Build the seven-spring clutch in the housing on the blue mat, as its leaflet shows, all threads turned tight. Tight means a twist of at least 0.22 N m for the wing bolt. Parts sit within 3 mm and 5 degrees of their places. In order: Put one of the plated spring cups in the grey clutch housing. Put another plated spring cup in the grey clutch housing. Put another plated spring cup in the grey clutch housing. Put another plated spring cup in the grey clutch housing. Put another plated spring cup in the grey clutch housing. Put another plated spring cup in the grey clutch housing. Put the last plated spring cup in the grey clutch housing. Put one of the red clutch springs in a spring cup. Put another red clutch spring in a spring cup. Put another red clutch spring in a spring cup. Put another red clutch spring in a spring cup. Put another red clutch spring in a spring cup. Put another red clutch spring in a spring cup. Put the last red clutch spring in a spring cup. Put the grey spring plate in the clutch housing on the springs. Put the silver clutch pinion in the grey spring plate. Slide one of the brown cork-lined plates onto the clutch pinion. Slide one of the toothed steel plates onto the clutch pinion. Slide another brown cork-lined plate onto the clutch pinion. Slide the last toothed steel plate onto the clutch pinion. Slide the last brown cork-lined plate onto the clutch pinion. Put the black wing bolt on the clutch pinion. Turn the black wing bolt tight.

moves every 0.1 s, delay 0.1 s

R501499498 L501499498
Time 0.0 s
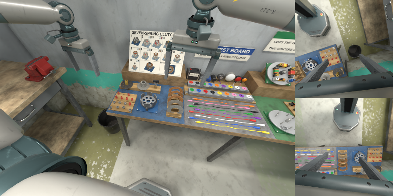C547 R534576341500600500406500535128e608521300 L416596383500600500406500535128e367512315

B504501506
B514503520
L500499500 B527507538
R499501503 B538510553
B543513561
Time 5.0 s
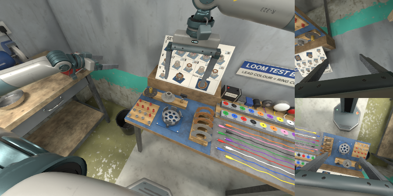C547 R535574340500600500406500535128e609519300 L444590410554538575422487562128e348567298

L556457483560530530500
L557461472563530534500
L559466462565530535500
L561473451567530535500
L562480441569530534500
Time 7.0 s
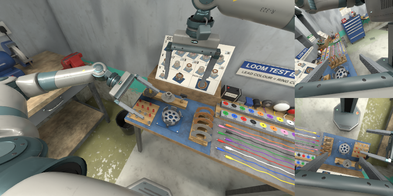C547 R535574340500600500406500535128e609519300 L503601330581541458444538426128e368575325

L475551495544537511500e522485524
L473547503541536511500e520484522
L470542511539535512500e518483520
L469536517536534512500e519483519
L468530522533533513500e518482518
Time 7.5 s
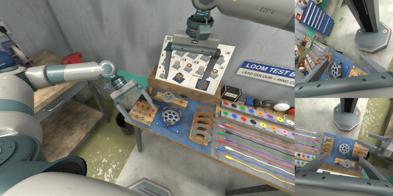C547 R535574340500600500406500535128e609519300 L493620329553574459416553489128e375569333

L469525525530531513500e516482516
L469520528527529514500e515482515
L471515529525526513500e515482513
L472510530522524513500e515484512
L475506529520522513500e513485511
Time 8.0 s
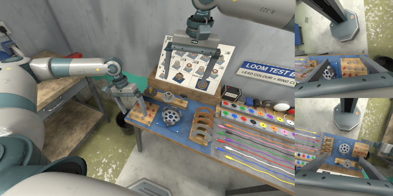C547 R535574340500600500406500535128e609519300 L482630340525594476415534541128e381563339

L477503528517519512500e511487509
L479501525515517511500e511487508
L482499523513515510500e509487507
L485498519511513509500
L488497516509510507500
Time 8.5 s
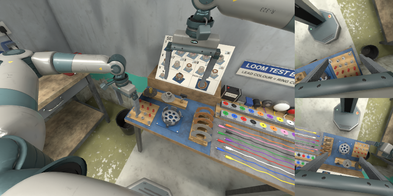C547 R535574340500600500406500535128e609519300 L473631350507599492425510565128e384557342

L490497512507507506500
L493497508505505504500
hold
L499498502
hold
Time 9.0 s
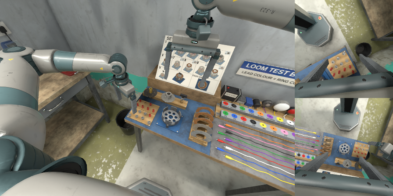C547 R535574340500600500406500535128e609519300 L470630354500600500431501572128e386555343

hold
hold
hold
hold
hold
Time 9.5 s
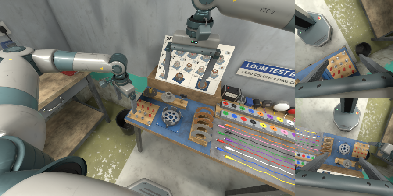C547 R535574340500600500406500535128e609519300 L470630355500600500431500572128e386555343

L501498497
hold
hold
L501498498
hold
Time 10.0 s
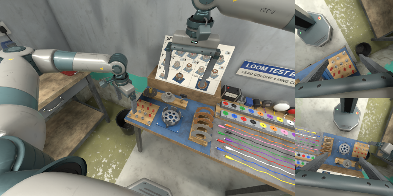C547 R535574340500600500406500535128e609519300 L470630354500600500431500572128e386555343

hold
R506503497500503501495 L501505499500500500460
R512507495499507502485 L500513499500500500460
R520514493498513504500 L500526499500500500460
R525518491498517506491 L500537498500500501460
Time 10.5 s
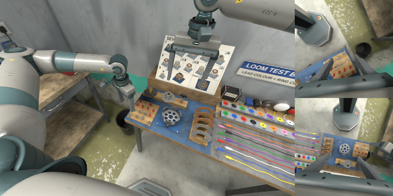C547 R537575340499600499408499538113e610519299 L470632354500600500431500572087e386556343

R529520490497521507500 L500545498500500501460
R530521489497522508491 L501547498500500500481e507521502
R531521489497523508500 L500540498
R530522489497523508490 L500531499
R530522489497524508500 L500519499501500500500
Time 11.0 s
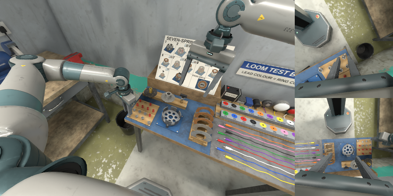C547 R547583336489599497422493562085e623527292 L470648354500600499431500572029e387563343

R530522490497524508491
R531522490497524508500
R531521490497523508491
R531521490496523508500e532519466
R530521491496523508491
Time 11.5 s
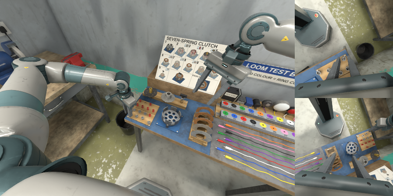C547 R559592333478598499446489583067e637535281 L470652354500600500431500572029e388565343

R530521491496523508500
R530521491497523508491
R531521491497524508500
R531522491497524508490
R531522491497524508500
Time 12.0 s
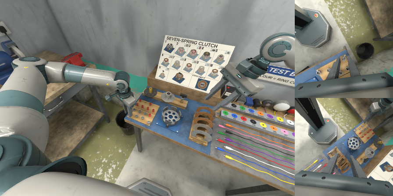C547 R570600330468595503475489596039e648542267 L470652354500600500431500572029e388565344

R530523492497523508491
R529523493497523508500
R528525494497523508491
R526526494497523507500
R524529495497524507497
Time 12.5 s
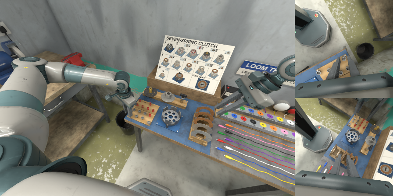C547 R581609328460591510507492599021e656550252 L470652354500600500431500572029e387565344

R520531496497524507500
R515534499497523508500e507517476
R506538501497520507500e504516485
R498539504498516506500
R492535505499511503500
